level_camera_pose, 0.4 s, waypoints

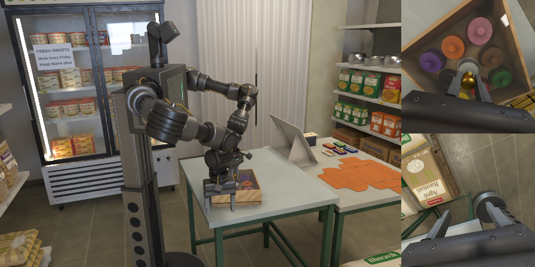R 39 609 942, 0 100 0, -99 0 -13, 80. L 131 695 1356, 0 100 0, -68 0 -73, 28. Camera 786, -2 31 95, 100 5 0
R510652485500600500401500487080 L533674589500600500432500427028

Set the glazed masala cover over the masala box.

R510652486500600500401500487080 L533675589500600500432500427048
